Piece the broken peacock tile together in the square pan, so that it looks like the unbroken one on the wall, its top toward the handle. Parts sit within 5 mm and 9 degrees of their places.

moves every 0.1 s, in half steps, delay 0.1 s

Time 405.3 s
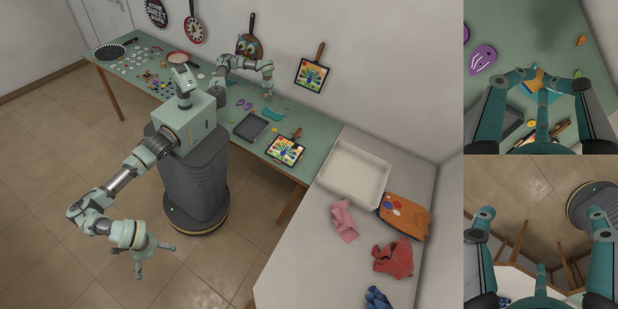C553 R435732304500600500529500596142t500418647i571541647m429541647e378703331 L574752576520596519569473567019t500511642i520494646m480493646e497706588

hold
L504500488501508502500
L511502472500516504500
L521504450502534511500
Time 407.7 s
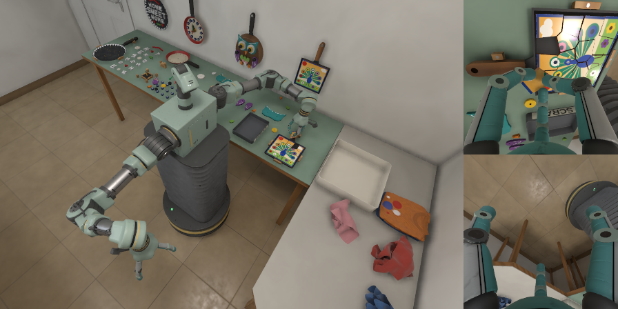C553 R435732304500600500529500596142t500418647i571541647m429541647e378703331 L612764487487598485480483404019t500511642i520494646m480493646e568704544

L524542443481566495500
L514544468485550498500
L506536487489534497500
L502520499
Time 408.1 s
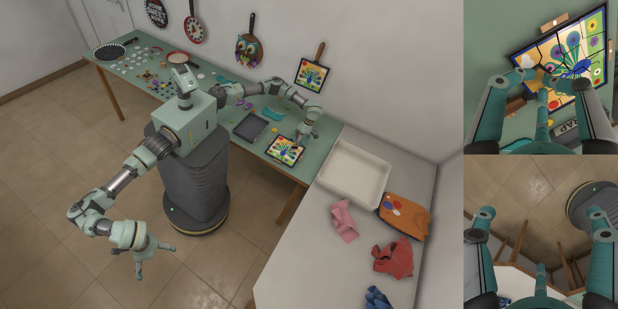C553 R436732304500600500529500596142t500418647i571541647m429541647e378703331 L616771479483597481450474417019t500511642i520494646m480493646e571707536

L499508503
hold
L497498502500500500500
hold
hold
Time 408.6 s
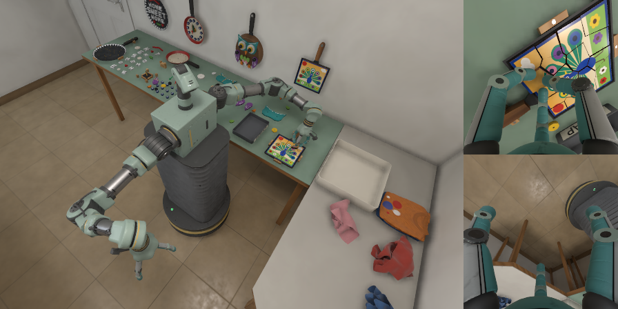C553 R435732304500600500529500596142t500418647i571541647m429541647e378703331 L616773479483596480446474420019t500511642i520494646m480493646e572708535

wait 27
L496496500502498492500
L493496500505498485500
L491496501506496480500
L491496501505496478500
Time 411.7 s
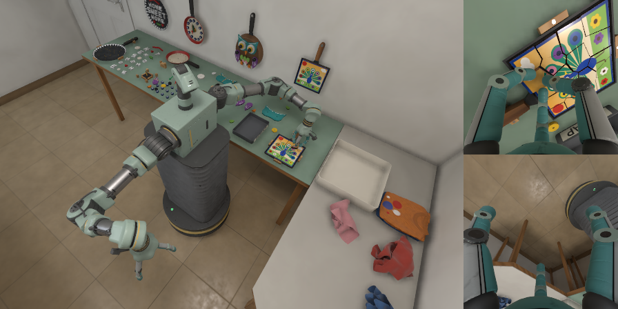C553 R436732304500600500529500596142t500418647i571541647m429541647e378703331 L616773479486597481446477419019t500511642i520494646m480493646e571708537

L491496501505496478500
L491496501505496478500
L494500501505498485500
L496504500
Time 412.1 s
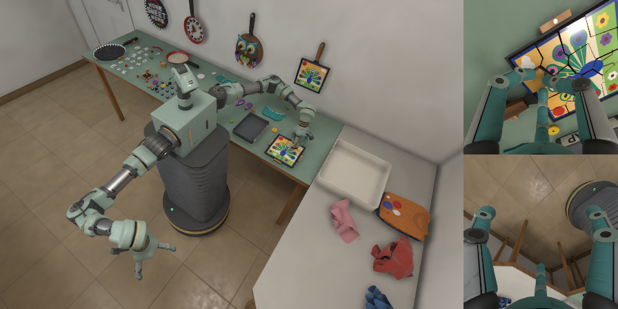C553 R435732304500600500529500596142t500418647i571541647m429541647e378703331 L615772479500599485445487417019t500511642i520494646m480493646e569708542

L498506501
L498506501
L498502501
L496500500
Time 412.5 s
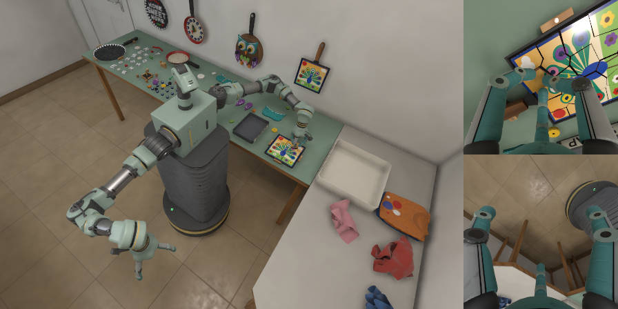C553 R435732304500600500529500596142t500418647i571541647m429541647e378703331 L614774479503599486445490417019t500511642i520494646m480493646e568708542

hold
L493498500
hold
L494498501
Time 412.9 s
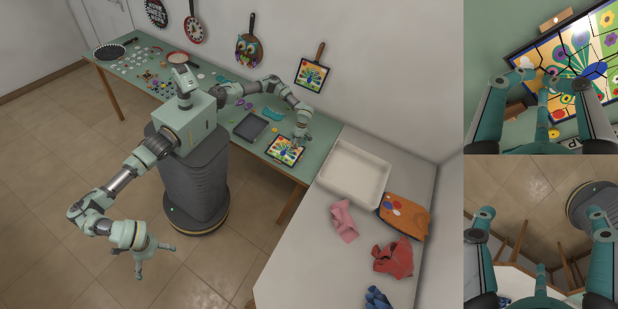C553 R435732304500600500529500596142t500418647i571541647m429541647e378703331 L614774479503599486445490417019t500511642i520494646m480493646e568708542

L497498502498500508500
L501500502497500514500
L504502502495500519500
L505504501496500521500
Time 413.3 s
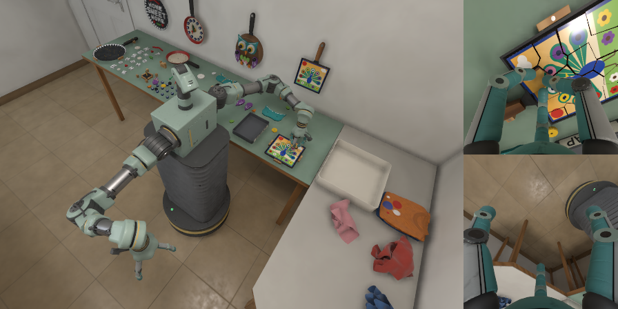C553 R435732304500600500529500596142t500418647i571541647m429541647e378703331 L613774479499599485446487417019t500511642i520494646m480493646e568708542

L504504502497500523500
L504504502496500521500
L504502502496500516500
L504500502497500511500
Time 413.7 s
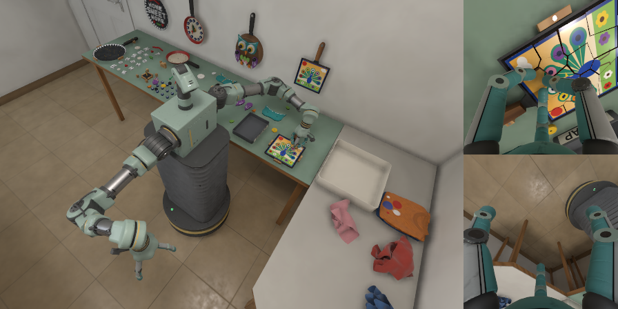C553 R436732304500600500529500596142t500418647i571541647m429541647e378703331 L614775479486598483448478418019t500511642i520495646m480493646e571709537

L500500500500500507500
L500498500
hold
hold
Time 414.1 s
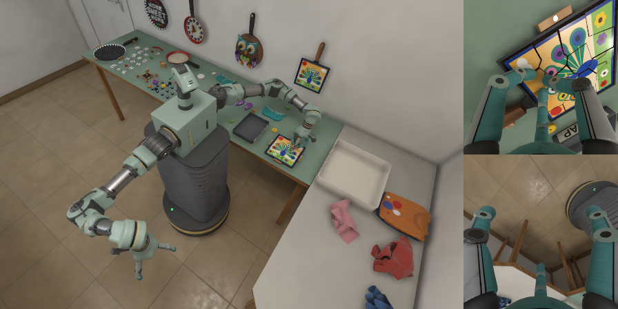C553 R435732304500600500529500596142t500418647i571541647m429541647e378703331 L614776479480596482449474418019t500511642i520495646m480493646e572710534

hold
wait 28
Lt500501500i487504494m513504494
L497498499t500505502i491501497m509501497
Lt500511504i499497500m501497500
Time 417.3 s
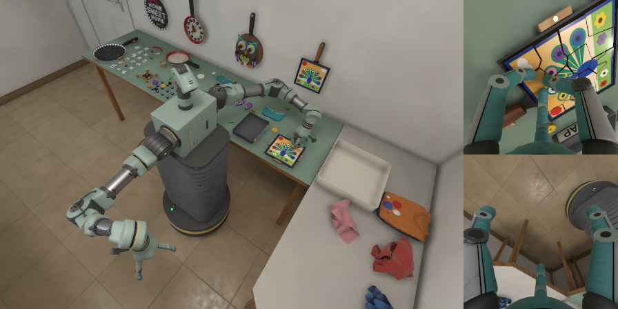C553 R435732304500600500529500596142t500418647i571541647m429541647e378703331 L614776479480596482449475418020t500512642i520495645m480494646e572710534

Lt500514504i502492501m497494501
Li504493501m496494501
L498496501i503493501m497495501
L498488501
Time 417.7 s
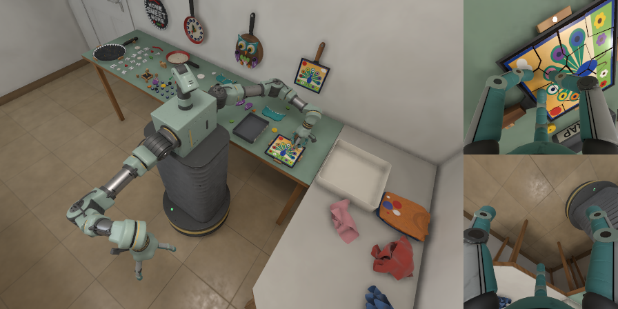C553 R435732304500600500529500596142t500418647i571541647m429541647e378703331 L614776479480596482449475418032t500525646i521490646m478489646e572710534

L498478501i503496501m500499500
L497460502499500498500i502499500
L493442504500500496500t500504500i504499500m496498500
L483420506501500490500t500513500i510495500m489494500
